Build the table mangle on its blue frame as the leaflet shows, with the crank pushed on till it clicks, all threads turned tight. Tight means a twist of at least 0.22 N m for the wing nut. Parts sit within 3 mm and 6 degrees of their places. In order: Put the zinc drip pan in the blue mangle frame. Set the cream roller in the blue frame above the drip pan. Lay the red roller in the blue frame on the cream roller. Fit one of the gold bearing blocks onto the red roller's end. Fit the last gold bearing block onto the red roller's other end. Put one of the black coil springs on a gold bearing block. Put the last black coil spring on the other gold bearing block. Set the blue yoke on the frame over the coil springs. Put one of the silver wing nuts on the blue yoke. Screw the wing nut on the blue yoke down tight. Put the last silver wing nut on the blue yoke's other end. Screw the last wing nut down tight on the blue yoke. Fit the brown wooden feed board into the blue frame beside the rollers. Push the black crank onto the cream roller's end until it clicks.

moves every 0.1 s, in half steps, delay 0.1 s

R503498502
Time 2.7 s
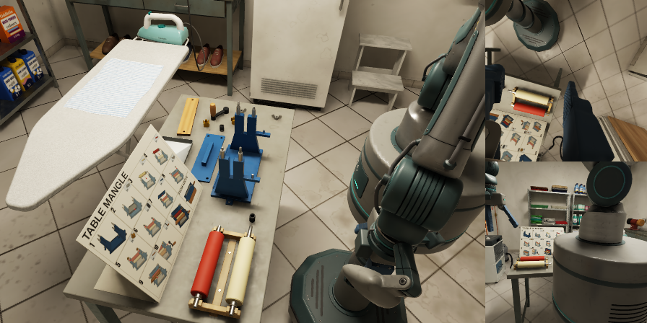C544 R558645323500600500483500402090e593509377

R503500502
R503506502e500510497
R502516501e498520499
R502526501e498530499
R502532501e500538500
R503540502e498544499
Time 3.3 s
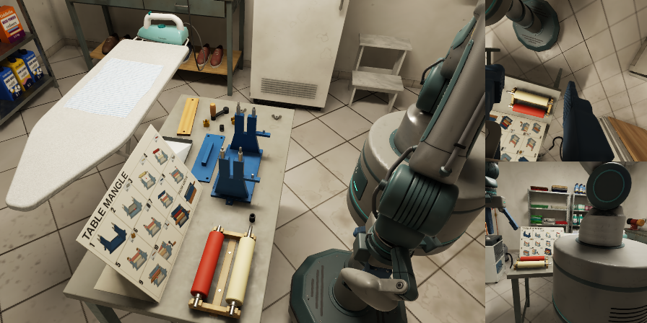C544 R557649323500600500483500402090e593515377

R503548502e496548495
R503554502e494550491
R503548502e496548495
R503542502e498546499
R502540501e498546499
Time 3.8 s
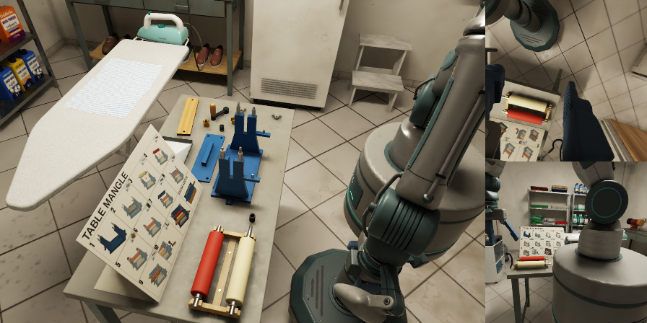C544 R558661323500600500483500402090e592525376

R502542501e498546499
R502542501e498546499
R503542502e498546499
R503540502e500544500
R503542502e500546497
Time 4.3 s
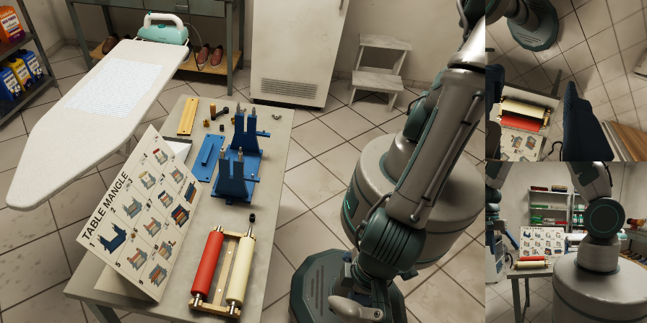C544 R558673323500600500483500402090e592538376

R502540501e498546499
R502544501e500546497
R502540501e498546499
R503542502e500546497
R503540502e500544500
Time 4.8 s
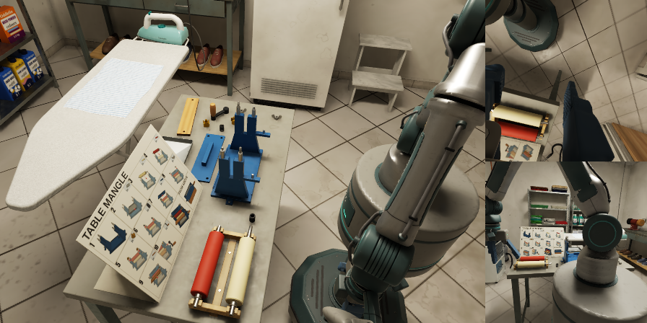C544 R558685323500600500483500402090e592550376

R502542501e500546497
R502542501e500546497
R502542501e500546497
R503542502e498546499
R502542501e498546499
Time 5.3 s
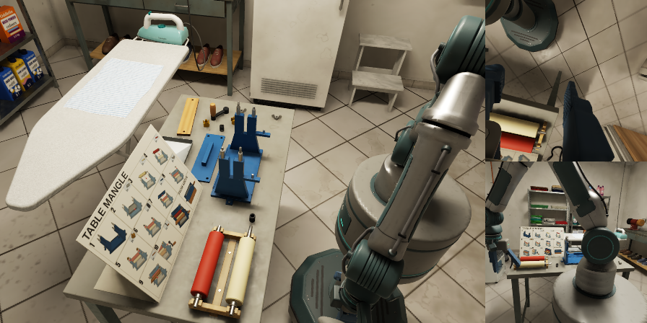C544 R558696323500600500483500402090e592561376

R502542501e498546499
R502540501e500546500
R503542502e500546500
R503544502e500546497
R502540501e500544497
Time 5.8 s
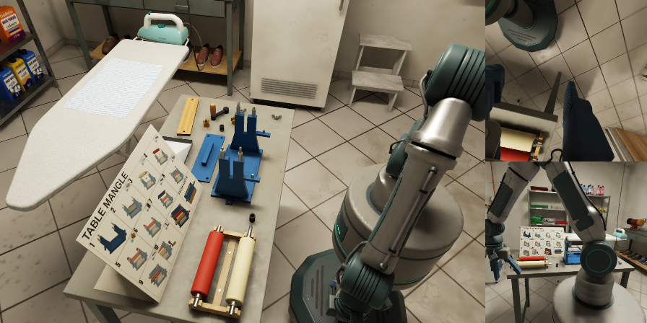C544 R558706323500600500483500402090e592570377

R502532501e502540501
R502524501e504536505
R502514501e502524504
R502506501
hold
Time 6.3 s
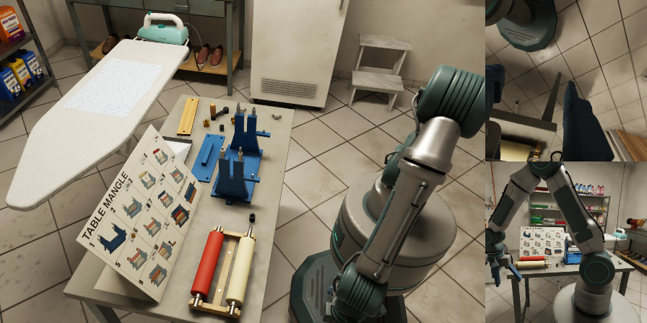C544 R558714323500600500483500402090e593579378

hold
hold
hold
R497472508496492502460
R490444517494484505460
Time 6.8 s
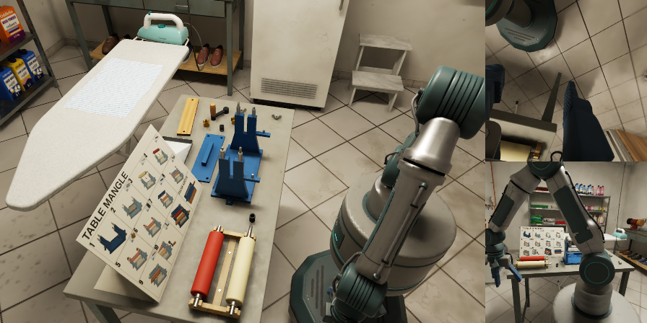C544 R558714323500600500483500401090e593579377

R478418538491480509460
R466414554491478509460
R454416568494480508463
R448422576497482508500
R446430582499484509500
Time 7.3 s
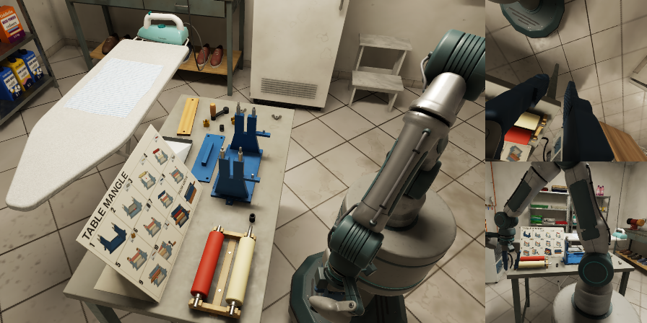C544 R549695335494600492501492400024e600571395

R445434584499484509500
R443438587500486510500
R441442588502488511500
R439446592503490512500
R439448592505490511500
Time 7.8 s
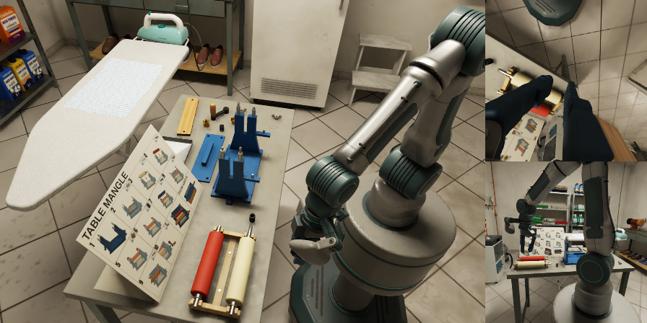C544 R534679356488599489514491401024e608567410

R438452593506488509500
R437456595507488507500
R436458597507490507500
R436460597509490509500
R436462597510488507500
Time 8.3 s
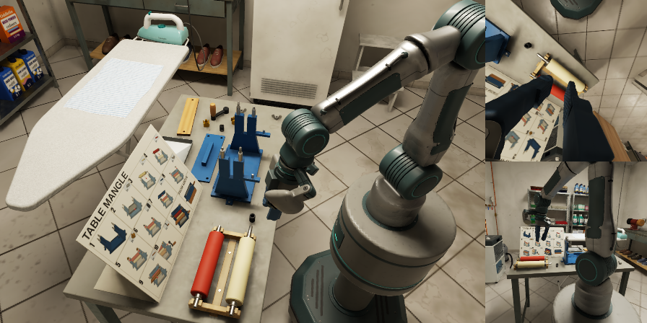C544 R516667382481598492525497403024e612566416

R436466599511488505500
R433468600509488504500
R433472600509486504500
R433476600512486504500
R435480601512484504500
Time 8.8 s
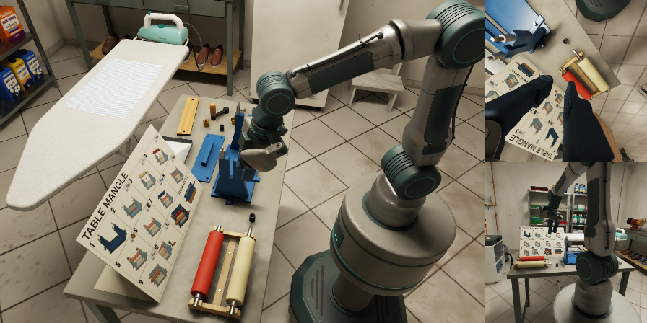C544 R501660404479598496536504407024e606567418

R435482601512484501500
R434486603510482500500
R432492601510482500500
R433496600512480501500
R433502600512480501500
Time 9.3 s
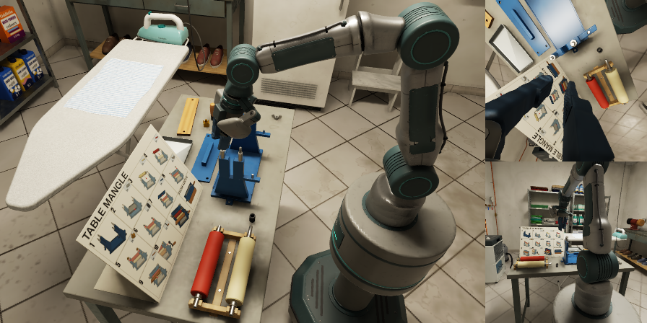C544 R484657430479598500550511414024e592570421

R435508601511478498500
R436516599510476497500
R436522597510476497500
R438532593510476497500
R439542592508474496500
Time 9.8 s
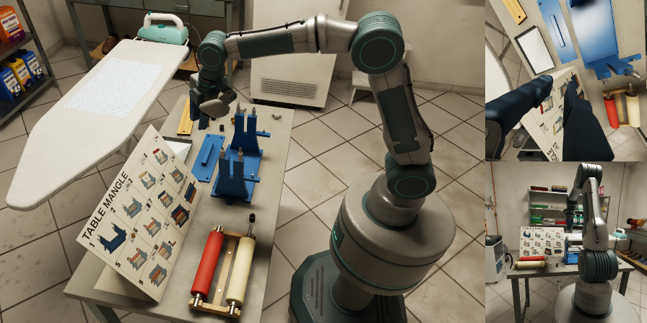C544 R467661455481598504567516427024e573578430

R444554585506472495500
R447564580507470493500
R454578571506468492500
R461588561504468491500
R471598548503466490500
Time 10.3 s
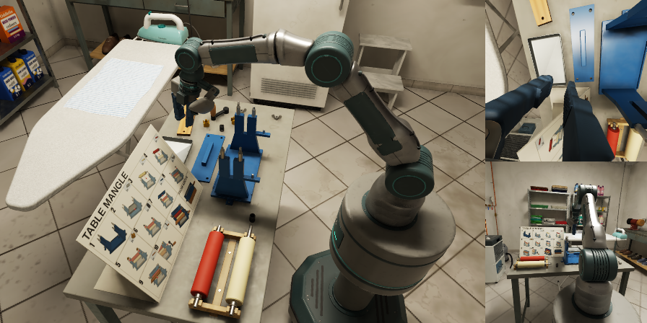C544 R453677476486599504585514448024e553595442

R477600535501464488500
R486596522499468487500
R492586514500472490500
R497568508499476492500
R500552503499480494500
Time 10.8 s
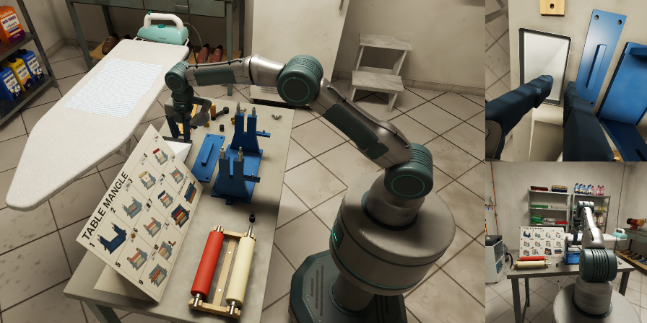C544 R448702483496600501597504474024e539614450

R503538500499486494500
R502524497500492497500
R502510497
R501500498500498500500
hold
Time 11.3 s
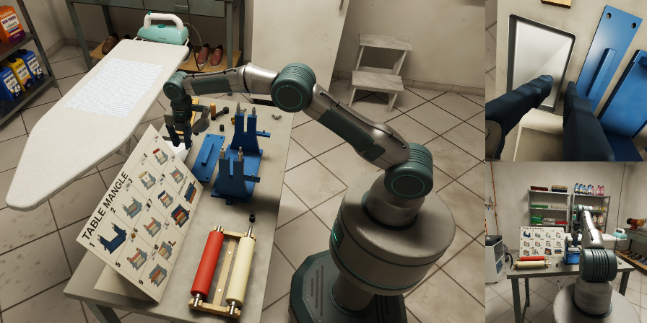C544 R448710484499600500599500483024e536621451

R501498498
hold
hold
R502494497
R505494496
hold
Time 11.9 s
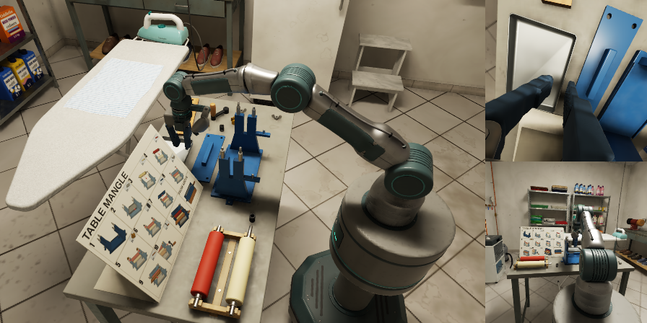C544 R448709484500600500599500484024e536621451

hold
R501498498
hold
R502508497
R501528496
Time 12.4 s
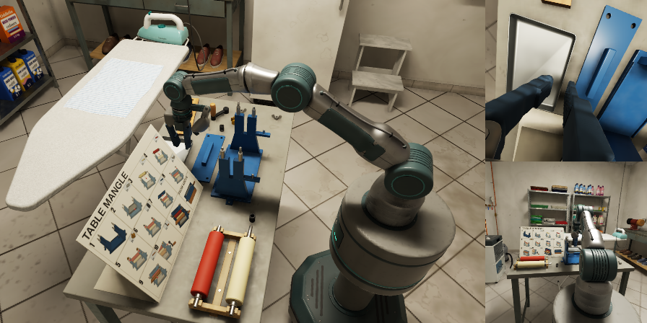C544 R448709483500600500599500484024e536621451

R497546493
R497556493
R497554493
R501546496
R500534497
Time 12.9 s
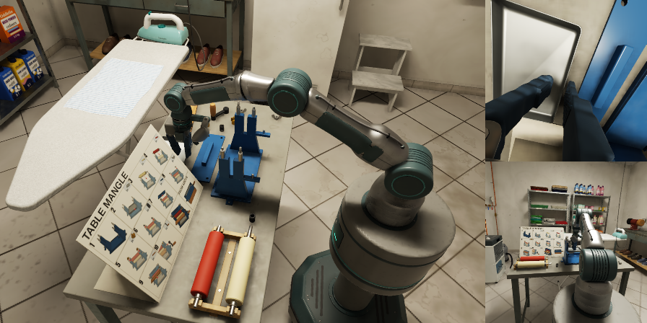C544 R448722482500600500599500484024e533627452

R500522500
R500512500
hold
hold
R501496498
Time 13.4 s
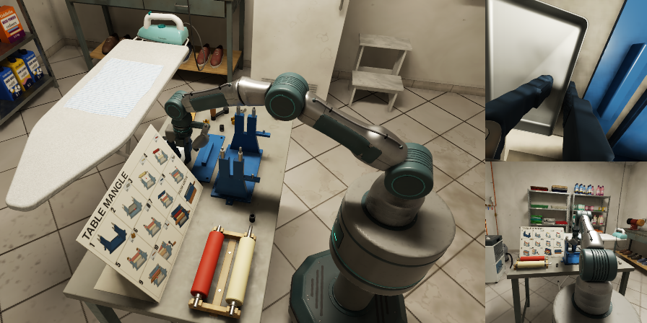C544 R447727482500600500599500484024e532629452

R501496498500500500485
hold
hold
hold
hold
hold
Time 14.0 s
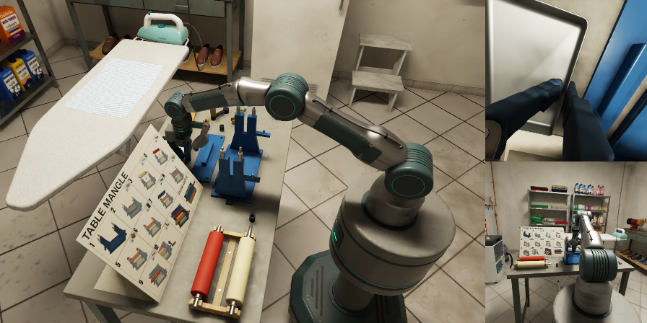C544 R447727482500600500599500484008e532629452

R501498498500500500492
hold
hold
hold
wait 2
R504470498500500503500
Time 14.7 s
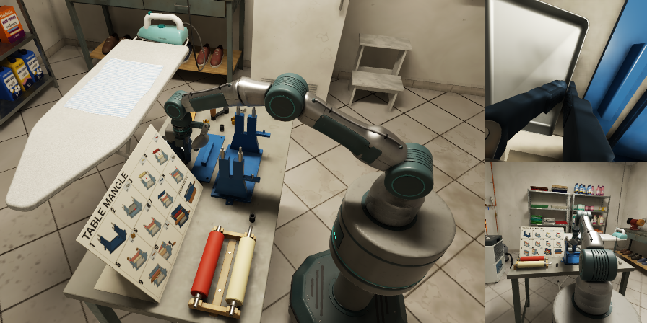C544 R447727482500600500599500484002e532629452

R504438498501498506500
R510402497503498510500
R515388496505498513500
R525378493505498513500
R534380490505498513500
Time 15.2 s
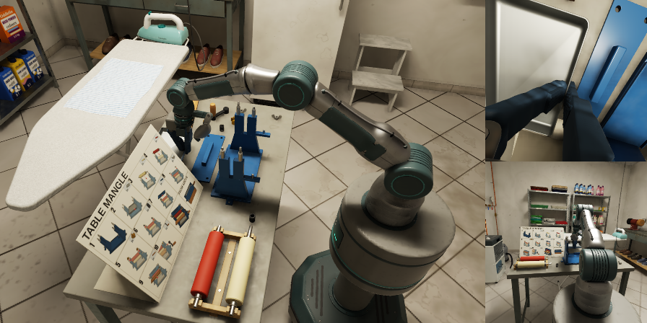C544 R448711482494600501599506485002e538616450

R545388488503498512500
R558394485505498511500
R572404482503500510500
R581412479503500507500
R590424478501500506500
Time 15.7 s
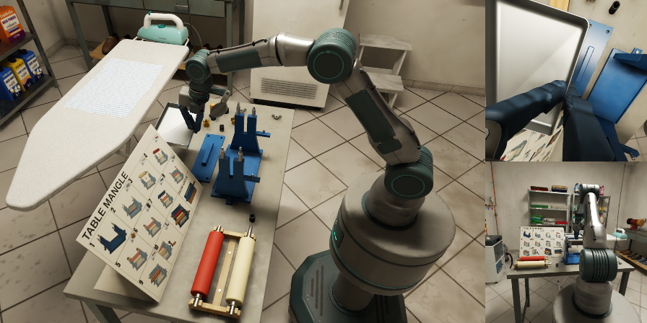C544 R463681479482598505597518486002e562587442

R596434476502500504500
R606448473502500504500
R610458473502500504500
R614470471
R616480472500502500500
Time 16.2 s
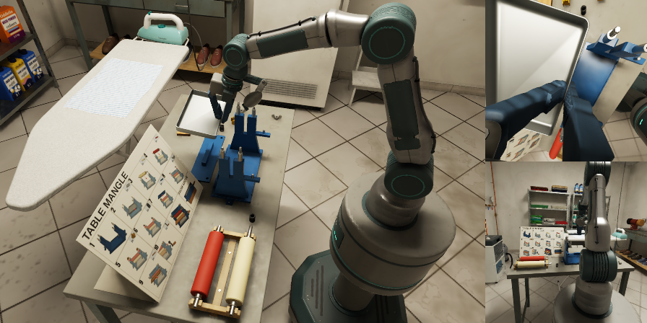C544 R485668473478597507596523487002e584574435

R617492471500502500500
R617504471500502500500
R614516471500504497500
R613528473
R606542473497504493500
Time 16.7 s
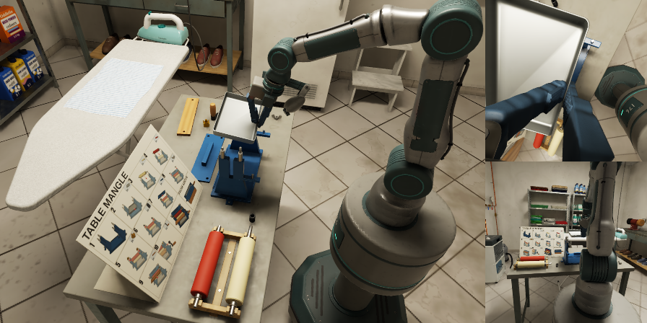C544 R517668466477597508596524485002e613566423

R599554475496504492500
R581564479494504488500
R562566485493502485500
R541562490493502485500
R525552493494500488500
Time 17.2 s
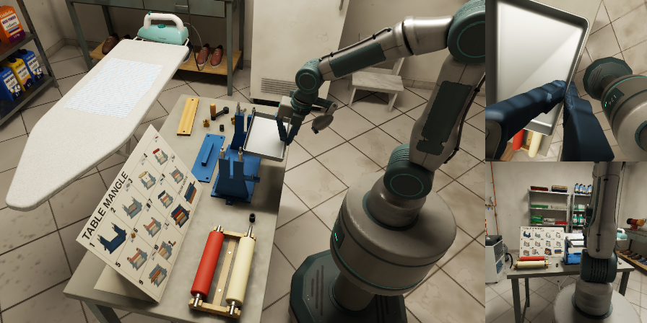C544 R537682461485599505597516482002e617566421

R513536495496500492500
R508524496496500495500
R504510498
R501502498500500500500
hold
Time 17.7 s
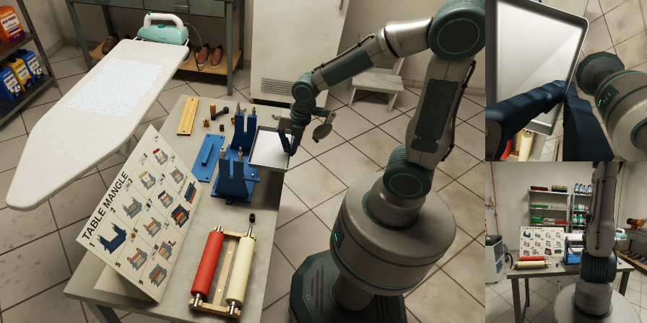C544 R541692460492600500598508481002e611567425

R501496498
R498500499
R483514503
R461532506
R443548511
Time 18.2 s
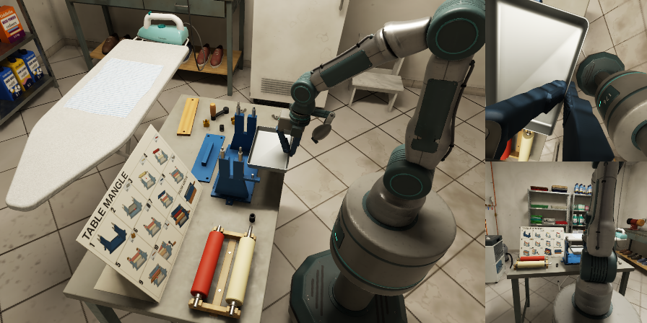C544 R539693460492600501598508481002e609567426

R435556512502500501500
R432558513
R430558511
R433558511
R441556510502500501500
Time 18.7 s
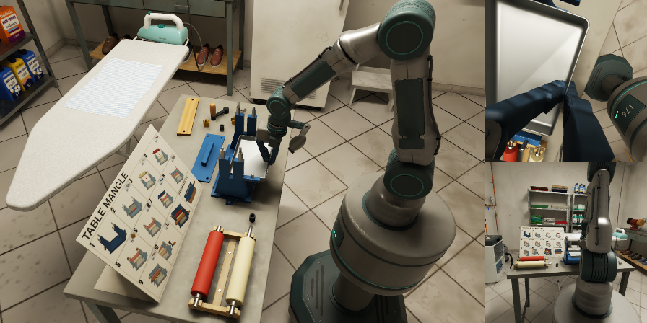C544 R521709464493600501598507481002e582575437

R458550507500500500500
R475544504500500497500
R489532502
R497522500
R501510498
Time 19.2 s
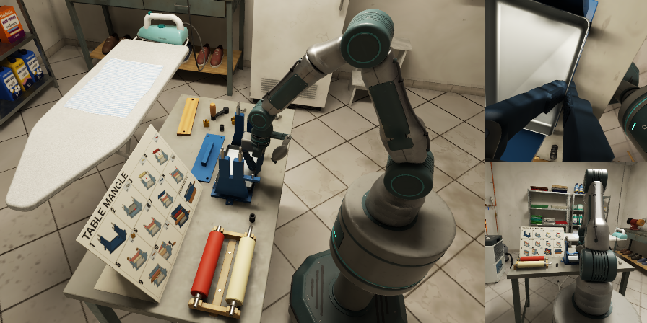C544 R513721465495600501598505481002e571581441

hold
hold
R501500498500500500516
hold
hold
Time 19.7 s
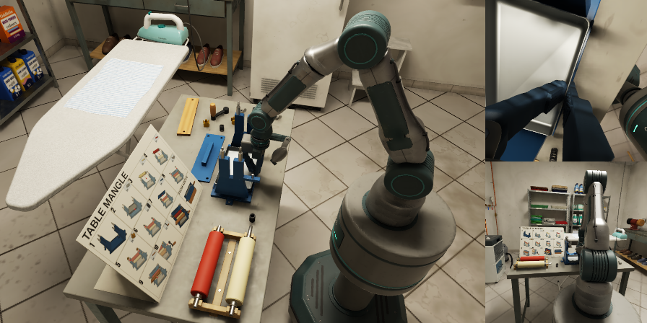C544 R513722465495600501598505481012e570582441

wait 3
R503500500
R504500498
hold
hold
R507476497
R512450497501502498540
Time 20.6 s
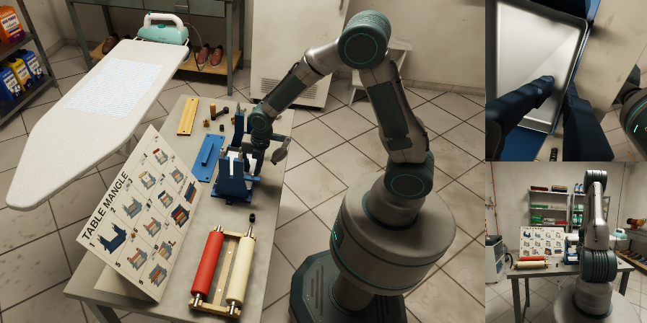C544 R513721465495600501598505481022e571581441

R535428493506508502540
R559424486509516504540
R573428466510518507530
R575438448510516507500
R564452428510508507500
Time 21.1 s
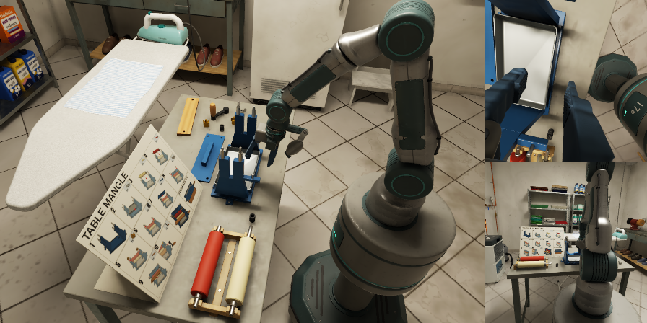C544 R527704459491599508595511470064e594570430

R555464414508500506500
R541478402505494506500
R531486395504490505500
R519496391504486505500
R512502388502482504500
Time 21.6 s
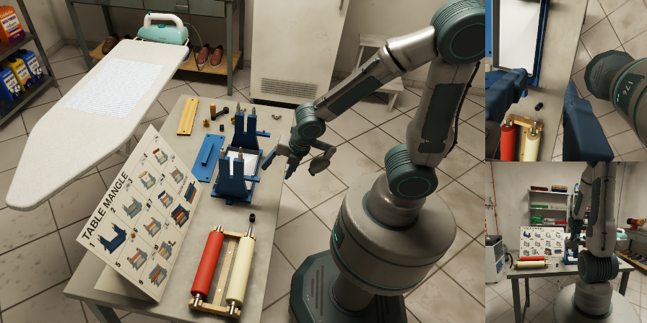C544 R536698438485598514595518474064e611567421

R504508387501480506500
R498510386499480504500
R493514387499482504500
R486516386499484504500
R480520387497486505500
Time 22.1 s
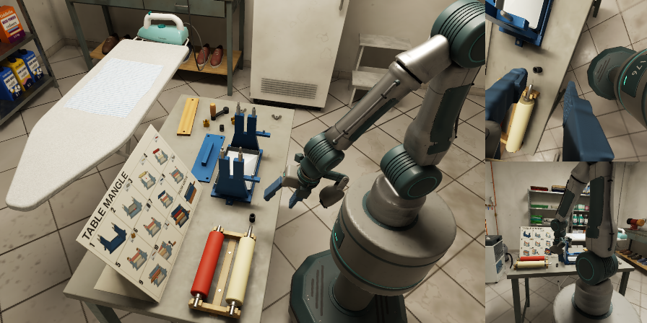C544 R536701407478597514597523491064e610567416

R476520389497490505500
R469522392495494507500
R464524393494496508500
R455524399491500509500
R449522407491504509500
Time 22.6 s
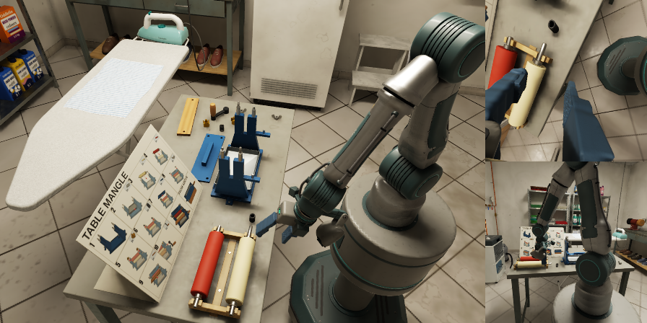C544 R529706382473596511596528495064e599569407

R446518422491506509500
R447514437491508509500
R449508458491510509500
R454506475491510509500
R465502487493508507500
